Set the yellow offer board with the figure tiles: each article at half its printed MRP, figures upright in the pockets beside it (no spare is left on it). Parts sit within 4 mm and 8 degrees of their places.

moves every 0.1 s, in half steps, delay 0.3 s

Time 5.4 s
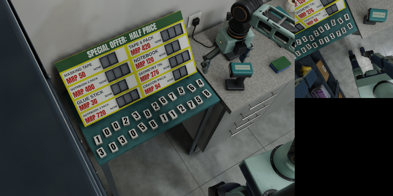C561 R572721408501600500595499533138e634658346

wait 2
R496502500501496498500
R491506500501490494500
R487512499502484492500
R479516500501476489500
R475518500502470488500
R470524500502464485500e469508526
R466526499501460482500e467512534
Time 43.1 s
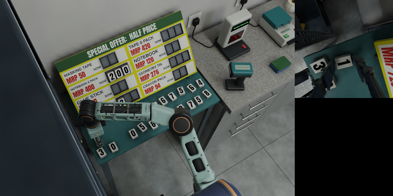C561 R448825379500600500459500591050e535757370

hold
hold
hold
R500480500
R503456504502500501500
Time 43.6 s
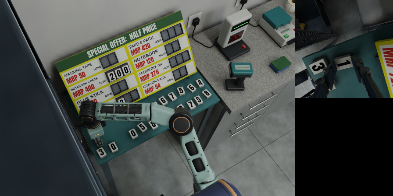C561 R448826379500600500459500591041e535757370

R515438518514498508500e532466484
R530432537528498516500e567446478
R546430560537496521500
R554434579542494523500
R560440589545494523500e612442451
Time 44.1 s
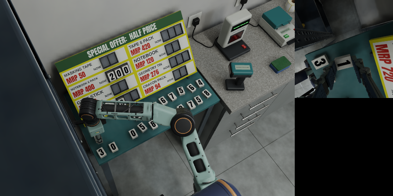C561 R449818381498600505458495591041e538753367

R562446594545496523500e606452445
R559456599545496523500e596462444
R556464605547496522500e583472446
R539482595542498519500
R522500579533498514500
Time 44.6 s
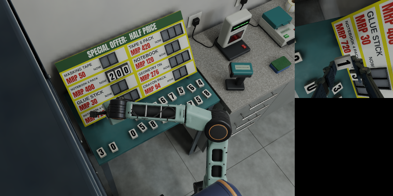C561 R462802399478590538459456580041e567737355

R508508548518498508500
R500508521
R498504508
hold
hold
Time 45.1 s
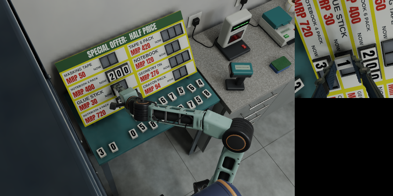C561 R473797424462565566467424556041e579732346

hold
R496506507
R493512512499500502500
R492514514
R494510510
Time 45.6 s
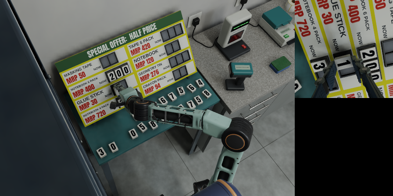C561 R473797425462564567468424556041e578732346

R496506507
R500504504500500500510
R499502502500500500509
hold
hold
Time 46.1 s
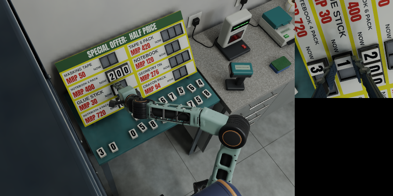C561 R471800428462565566468424556041e577734350

R500500500
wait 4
R507490488
R515480477498500499500e518492480
R530478459487498490500e528500491
R540488449475496479500e532510509
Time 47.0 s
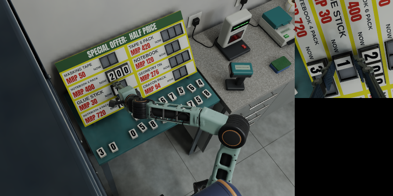C561 R471800428462565566468424556050e577734350

R551506434466492472500
R558526429459490470500
R561538429456490468500
R558548434456490468500
R553558438455490470500
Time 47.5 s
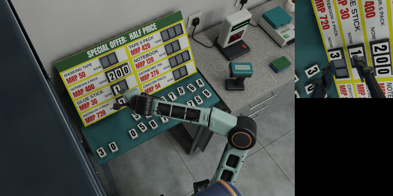C561 R482798415471581551455442568050e584734349

R552564444455490470500e490536554
R540564458460490473500
R526562473468490480500
R513546485479494488500
R506524494
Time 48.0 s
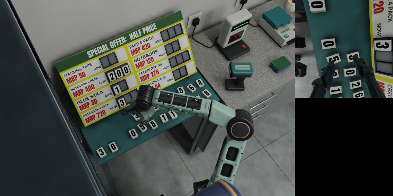C561 R497812398493599512438486577050e585741359

R500508500
hold
hold
hold
R501510498
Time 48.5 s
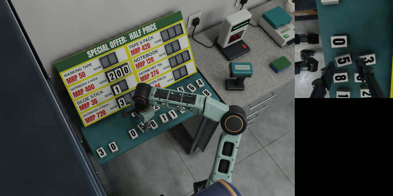C561 R499821395500600500435500576050e582747367

R501518498
R501522498
R500520500
R500514500
R500506500500500500482
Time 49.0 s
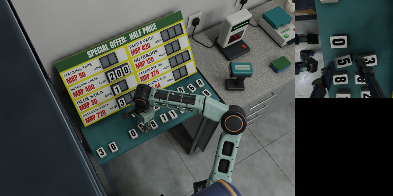C561 R499823395500600500435500576050e582747367

R500504500
hold
hold
hold
hold
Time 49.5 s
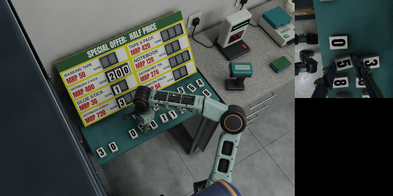C561 R499826395500600500435500576042e582748368

hold
R500480500
R499456502502500501500
R493440512514504508500e513478473
R488434525528508516500e526468457
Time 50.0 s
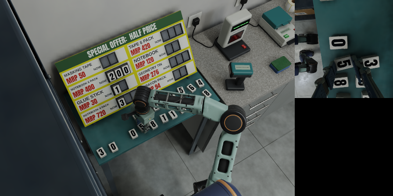C561 R499826395500600500435500576041e582748368

R479430541537508523500
R469430556542510528500
R463438566542510528500
R462444573543510529500
R460454576542510531500e509482464
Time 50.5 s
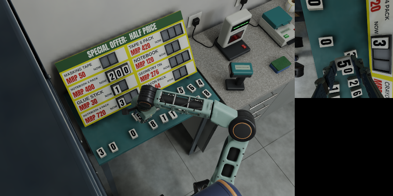C561 R496810401489598518440479577041e587741359

R459464578541508532500e499484469
R461482574539506529500e486482472
R466500561532504525500e475482475
R477508537519502515500e478488486
R490510517
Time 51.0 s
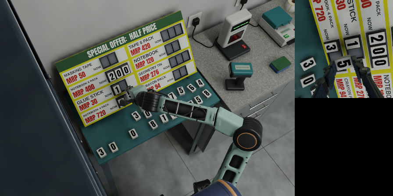C561 R485796423467574558460433563041e588735348

hold
hold
R500500500
hold
R499502502
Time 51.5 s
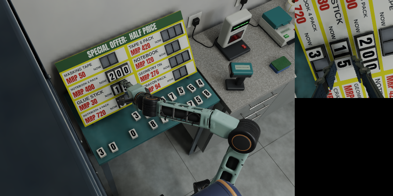C561 R481797430462564567467423555041e584732345

R496506507
R493512512499500502500
R493514512
R494512510
R496506507
R497502505500500500510
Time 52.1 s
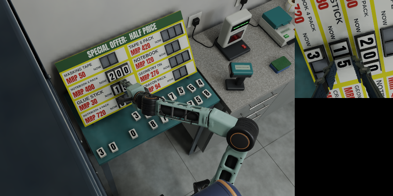C561 R480799432462564566468423556041e583733347

R499502502500500500509
R499502502
hold
hold
hold
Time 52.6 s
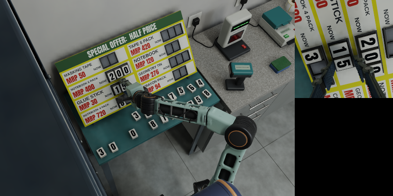C561 R479801433462564566468423556050e582734349

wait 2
R507490488
R515480474498500499500
R521478454486500492500
R523488435472502484500
R521506413462502478500e510514524
R519524401455500475500e494516531
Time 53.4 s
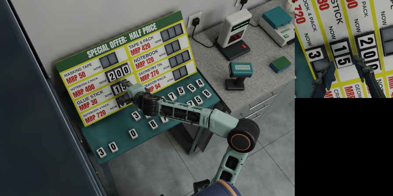C561 R481798429462566565467424557050e584733346

R516540401453500474500e479514534
R514548402453502474500
R513556407451502473500
R512562413453502474500
R508566433458502477500
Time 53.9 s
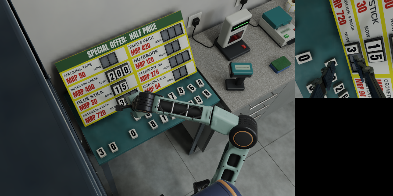C561 R486802405479591537456458579050e585735350

R505564455465500480500
R503546479481500489500
R501522494
R501508498498500499500
hold
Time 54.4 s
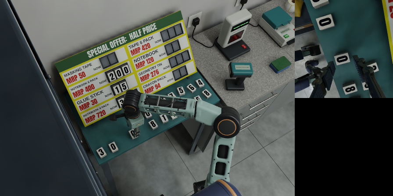C561 R489819387499600501453499588050e574741362

hold
hold
R500508500e502506505
R500518500e502508508
R500522500e501506507
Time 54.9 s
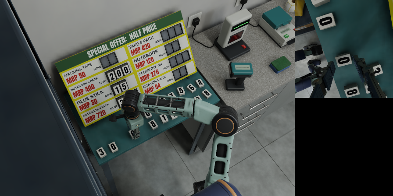C561 R489821387500600500453500588050e573743364

R500520500e499504506
R500514500e500504504
R500508500500500500482
hold
R500502500
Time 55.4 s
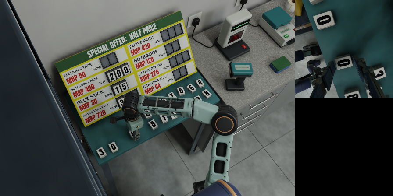C561 R489825387500600500453500588050e573744365

hold
hold
hold
hold
R500480500
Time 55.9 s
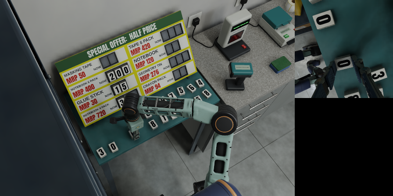C561 R489826387500600500453500588041e573745366

R503458504502500501500
R517444523507500504500
R533440548514500508500
R549440571519498511500e561486470
R561442587523498513500e569492470
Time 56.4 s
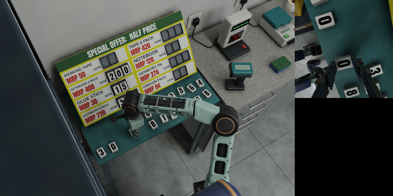C561 R489821387500600500453500588041e574743364

R566448594524500514500e570498473
R566452594524500514500
R562456594524500511500
R564456598524500511500
R564458598525500512500
